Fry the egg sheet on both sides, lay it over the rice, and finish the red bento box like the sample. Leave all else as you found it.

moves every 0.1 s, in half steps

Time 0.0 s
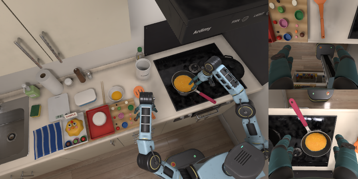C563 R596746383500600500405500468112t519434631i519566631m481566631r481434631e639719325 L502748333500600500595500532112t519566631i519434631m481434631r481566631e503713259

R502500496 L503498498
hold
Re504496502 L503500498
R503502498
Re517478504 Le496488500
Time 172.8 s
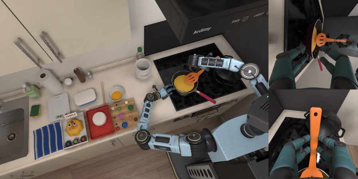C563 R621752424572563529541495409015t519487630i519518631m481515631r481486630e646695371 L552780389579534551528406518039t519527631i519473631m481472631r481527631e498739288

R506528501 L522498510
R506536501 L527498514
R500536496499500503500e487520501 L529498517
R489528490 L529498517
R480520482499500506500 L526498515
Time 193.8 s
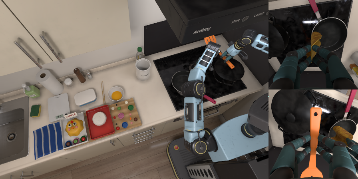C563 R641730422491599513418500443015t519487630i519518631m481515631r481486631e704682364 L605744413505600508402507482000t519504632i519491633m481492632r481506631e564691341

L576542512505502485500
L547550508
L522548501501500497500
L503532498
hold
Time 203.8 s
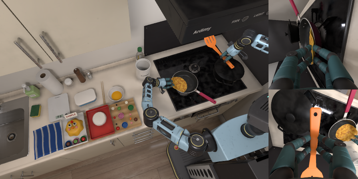C563 R641730422491599513418500443015t518487630i519518631m481515631r481486631e704682364 L555782402586547519454588490000t519504632i519491633m481492632r481506631e509731318

hold
hold
hold
Lt500487494i500521490m500519490r500483491
Lt500493496i500514493m500512493r500490494
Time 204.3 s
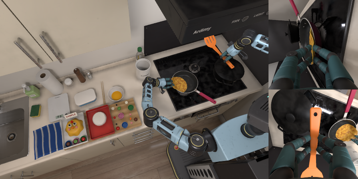C563 R641730422491599513418500443015t518487630i519518631m481515631r481486631e704682364 L555782402586547519454588490000t519504632i519491633m481492632r481506631e509731318

Lt500504498i500502497m500500497r500502498
Lt500510499i500494498m500493499r500509500
Lt500511500i500493499m500492500r500510501
Li500493500r500508501
Lt500503500i500497500m500497500r500504500
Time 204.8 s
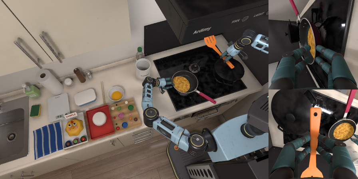C563 R641730422491599513418500443015t518487630i519518631m481515631r481486631e704682364 L555782402586547519454588490015t519516631i519485631m481485631r481515631e509731318

Lr500501500
Lt500499500
L496500498
L490498495
L476496491
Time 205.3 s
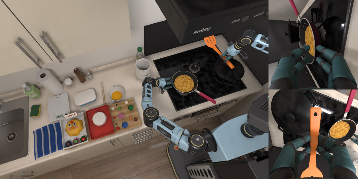C563 R641730422491599513418500443015t518487630i519518631m481515631r481486631e704682364 L554782401586547519454588490015t519515631i519484631m481484631r481516631e509731318

L463490490
L449478486
Rt501527484 L441466484
L435450481
L437446482
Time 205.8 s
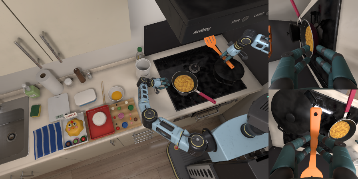C563 R641730422491599513418500443015t519487630i519518631m481515631r481486631e704682364 L543777399586547519454588490015t519515631i519484631m481484631r481516631e506729315

L458460486
hold
L496494498
hold
hold
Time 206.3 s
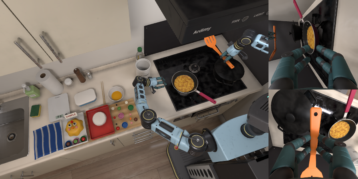C563 R641730422491599513418500443015t519487630i519518631m481515631r481486631e704682364 L537772398586547519454588490015t519515631i519484631m481484631r481516631e505727314

L502498496
hold
hold
hold
hold
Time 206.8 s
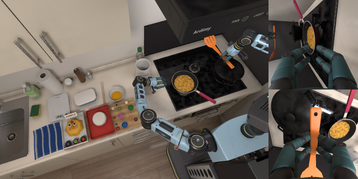C563 R641730422491599513418500443015t519487630i519518631m481515631r481486631e704682364 L537772398586547519454588490015t519515631i519484631m481484631r481516631e505727314

hold
hold
hold
hold
hold
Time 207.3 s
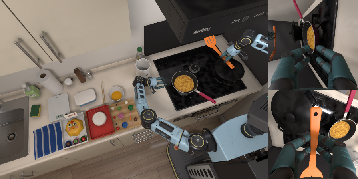C563 R641730422491599513418500443015t519487630i519518631m481515631r481486631e704682364 L538772398586547519454588490015t519515631i519484631m481484631r481516631e505727314

hold
hold
hold
hold
hold
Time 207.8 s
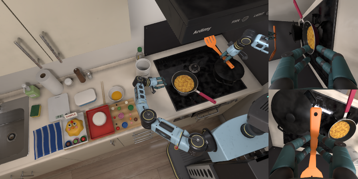C563 R641730422491599513418500443015t519487630i519518631m481515631r481486631e704682364 L538772398586547519454588490015t519515631i519484631m481484631r481516631e505727314

hold
hold
hold
hold
hold
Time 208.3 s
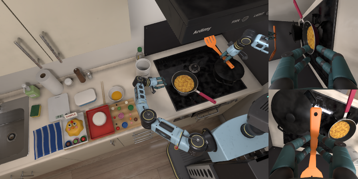C563 R641730422491599513418500443015t519487630i519518631m481515631r481486631e704682364 L538772398586547519454588490015t519515631i519484631m481484631r481516631e505727314

hold
hold
hold
hold
hold
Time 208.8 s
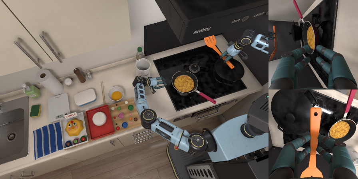C563 R641730422491599513418500443015t519487630i519518631m481515631r481486631e704682364 L538772398586547519454588490015t519515631i519484631m481484631r481516631e505727314

hold
hold
hold
hold
hold
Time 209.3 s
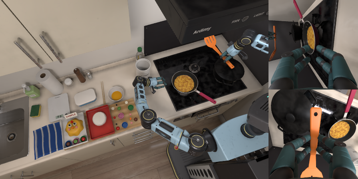C563 R641730422491599513418500443015t519487630i519518631m481515631r481486631e704682364 L538772398586547519454588490015t519515631i519484631m481484631r481516631e505727314

hold
hold
hold
hold
hold
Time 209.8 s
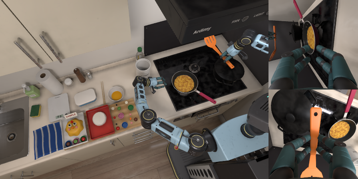C563 R641730422491599513418500443015t519487630i519518631m481515631r481486631e704682364 L538772398586547519454588490015t519515631i519484631m481484631r481516631e505727314

hold
hold
hold
hold
hold
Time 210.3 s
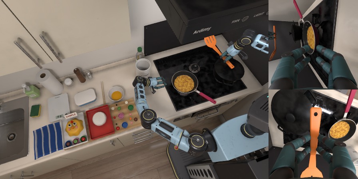C563 R641730422491599513418500443015t519487630i519518631m481515631r481486631e704682364 L538772398586547519454588490015t519515631i519484631m481484631r481516631e505727314

hold
hold
hold
hold
hold
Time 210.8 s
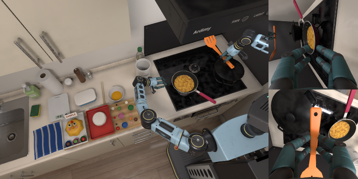C563 R641730422491599513418500443015t519487630i519518631m481515631r481486631e704682364 L538772398586547519454588490015t519515631i519484631m481484631r481516631e505727314

L502494496513504502500t500507500i500493500m500493500r500507500
L502492496526510505500t500512500i500488500m500488500r500511500
L506492494546518510500r500510500
L507498493558522514500
L510506494566526516500
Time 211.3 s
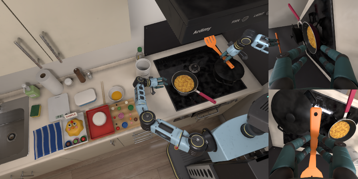C563 R641730422491599513418500443015t519487630i519518631m481515631r481486631e704682364 L538771397586546521451587509036t519526631i519474631m481474631r481525631e504727311

L510514494569528516500
L512522493569528516500
Rt499527484i501458470m501458468r501540471 L512528493570528518500
L512532493570526518500
R501500497500498500500 L514532492569526521500
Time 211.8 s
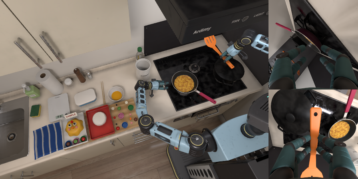C563 R641730422491599513418500443015t519487630i519518631m481515631r481486631e704682364 L540776397585545528449558563039t519527631i519473631m481473631r481527631e502732307

R501504502497488495500 L514530492569524521500e498518485
R503510505494474487500 L513526490570524523500
R505516511488454477500 L511520491570524523500
R502522515484440470500 L509514492568524524500
R502526518482432467500 L509506492570522525500
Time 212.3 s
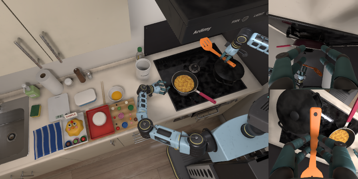C563 R642732423498600507429504429015t518487630i519518631m481515631r481486631e698683368 L543781395584542534456514589039t519527631i519472631m481472631r481527631e501736303

R500528516482428467500e423510528 L506498491570520525500
R499526514484428466500 L506490491569520528500
R497524511484428463500 L508484490569520528500
R490522511485430460500 L510480489567520529500
R484520508488432458500 L511478491567520529500
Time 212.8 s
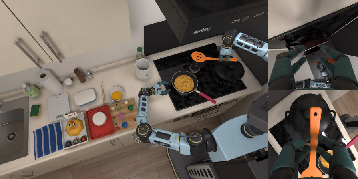C563 R642739427527596499482503402015t518487630i519518631m481515631r481486631e682685373 L544780394581539544475455586039t519527631i519472631m481472631r481527631e500738296

R471514506493434455500e413508507 L511476491567520532500
R461510501499436452500e410502499 L513476490568520534500
R445508494503438447500e400504491 L518478487566520535500
R434514489506444445500e396512487 L522486486566522535500
R432532481511456449500 L530500484564524536500
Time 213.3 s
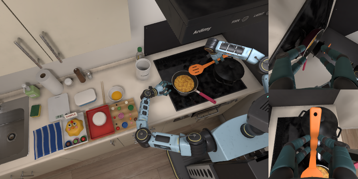C563 R633741428558580516530498405015t518487630i519518631m481515631r481486631e662687373 L547775392579536550503416554039t519527631i519472631m481472631r481527631e498738290

R437550478511470456500 L534512484561524535500
R452556480511484468500 L536522483551522530500
R467550485508494479500 L534528484540518523500
R484532489 L526522489523512514500
R493514493502500496500
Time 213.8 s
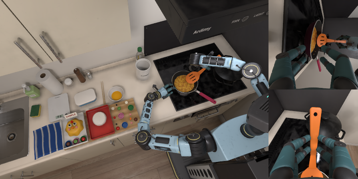C563 R622751425572563529541495409015t518487630i519518631m481515631r481486631e647695371 L553780389579534551528406520039t519527631i519472631m481472631r481527631e500742287

hold
R503500498
hold
hold
R503498498
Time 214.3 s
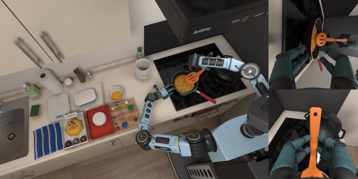C563 R622752425572562530541495409015t518487630i519518631m481515631r481486631e646695371 L554780389579534550529406519039t519527631i519472631m481472631r481527631e500742288

hold
hold
hold
hold
hold
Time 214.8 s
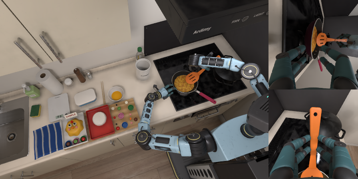C563 R622752425572562530541495409015t518487630i519518631m481515631r481486631e646695371 L554780389579534550529406519039t519527631i519472631m481472631r481527631e500742288

hold
hold
hold
hold
hold
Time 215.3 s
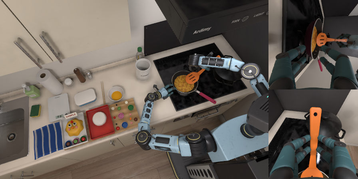C563 R622752425572562530541495409015t518487630i519518631m481515631r481486631e646695371 L554780389579534550529406519039t519527631i519472631m481472631r481527631e500742288

hold
hold
hold
hold
hold
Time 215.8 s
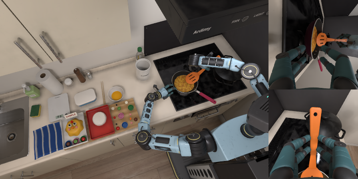C563 R622752425572562530541495409015t518487630i519518631m481515631r481486631e646695371 L554780389579534550529406519039t519527631i519472631m481472631r481527631e500742288

hold
hold
hold
hold
hold
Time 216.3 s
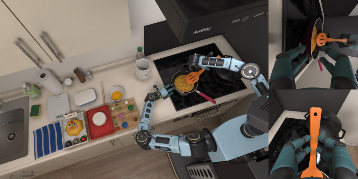C563 R622752425572562530541495409015t518487630i519518631m481515631r481486631e646695371 L554780389579534550529406519039t519527631i519472631m481472631r481527631e500742288

hold
hold
hold
hold
hold
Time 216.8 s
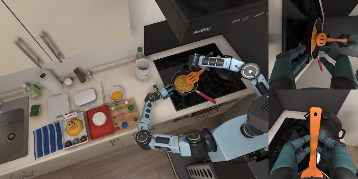C563 R622752425572562530541495409015t518487630i519518631m481515631r481486631e646695371 L554780389579534550529406519039t519527631i519472631m481472631r481527631e500742288

hold
hold
hold
hold
hold
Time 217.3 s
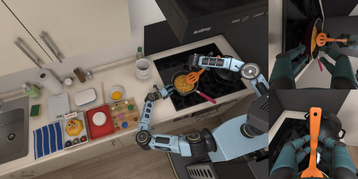C563 R622752425572562530541495409015t518487630i519518631m481515631r481486631e646695371 L554780389579534550529406519039t519527631i519472631m481472631r481527631e500742288

hold
hold
hold
hold
hold
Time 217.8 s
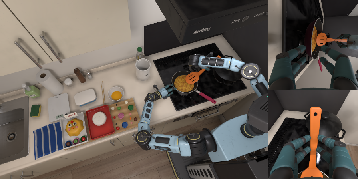C563 R622752425572562530541495409015t518487630i519518631m481515631r481486631e646695371 L554780389579534550529406519039t519527631i519472631m481472631r481527631e500742288

hold
hold
hold
hold
hold
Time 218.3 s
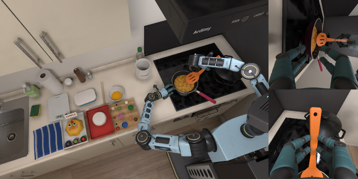C563 R622752425572562530541495409015t518487630i519518631m481515631r481486631e646695371 L554780389579534550529406519039t519527631i519472631m481472631r481527631e500742288

hold
hold
hold
hold
hold
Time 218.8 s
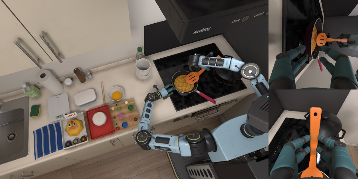C563 R622752425572562530541495409015t518487630i519518631m481515631r481486631e646695371 L554780389579534550529406519039t519527631i519472631m481472631r481527631e500742288

hold
hold
hold
hold
hold
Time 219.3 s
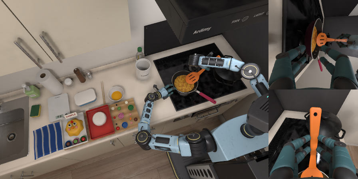C563 R622752425572562530541495409015t518487630i519518631m481515631r481486631e646695371 L554780389579534550529406519039t519527631i519472631m481472631r481527631e500742288

hold
hold
hold
hold
hold
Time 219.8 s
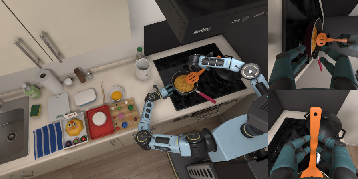C563 R622752425572562530541495409015t518487630i519518631m481515631r481486631e646695371 L554780389579534550529406519039t519527631i519472631m481472631r481527631e500742288

hold
hold
hold
hold
hold
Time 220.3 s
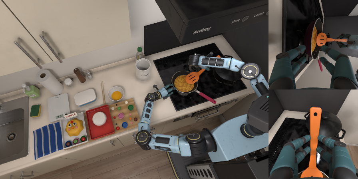C563 R622752425572562530541495409015t518487630i519518631m481515631r481486631e646695371 L554780389579534550529406519039t519527631i519472631m481472631r481527631e500742288

hold
hold
hold
hold
hold
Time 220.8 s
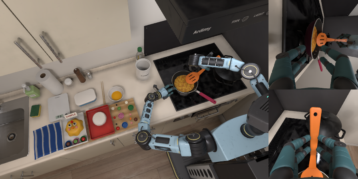C563 R622752425572562530541495409015t518487630i519518631m481515631r481486631e646695371 L554780389579534550529406519039t519527631i519472631m481472631r481527631e500742288

hold
hold
hold
hold
hold
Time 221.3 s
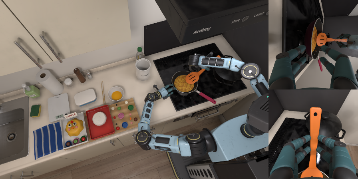C563 R622752425572562530541495409015t518487630i519518631m481515631r481486631e646695371 L554780389579534550529406519039t519527631i519472631m481472631r481527631e500742288

hold
hold
hold
hold
hold
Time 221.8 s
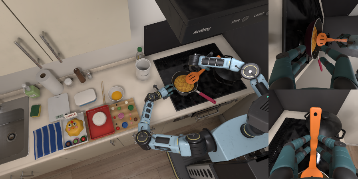C563 R622752425572562530541495409015t518487630i519518631m481515631r481486631e646695371 L554780389579534550529406519039t519527631i519472631m481472631r481527631e500742288

hold
hold
hold
hold
hold
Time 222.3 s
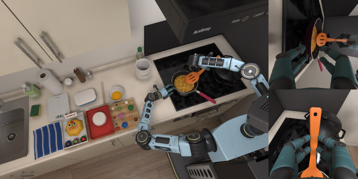C563 R622752425572562530541495409015t518487630i519518631m481515631r481486631e646695371 L554780389579534550529406519039t519527631i519472631m481472631r481527631e500742288

hold
hold
hold
hold
hold
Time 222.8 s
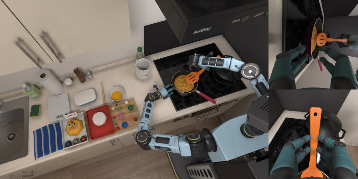C563 R622752425572562530541495409015t518487630i519518631m481515631r481486631e646695371 L554780389579534550529406519039t519527631i519472631m481472631r481527631e500742288

hold
hold
hold
hold
hold
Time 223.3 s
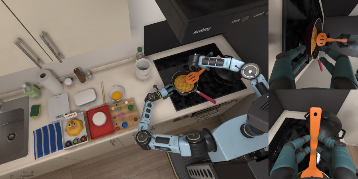C563 R622752425572562530541495409015t518487630i519518631m481515631r481486631e646695371 L554780389579534550529406519039t519527631i519472631m481472631r481527631e500742288

hold
hold
hold
hold
hold
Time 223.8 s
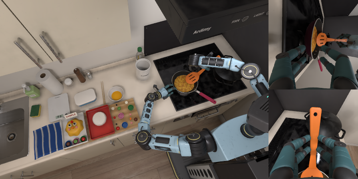C563 R622752425572562530541495409015t518487630i519518631m481515631r481486631e646695371 L554780389579534550529406519039t519527631i519472631m481472631r481527631e500742288

hold
hold
hold
hold
hold
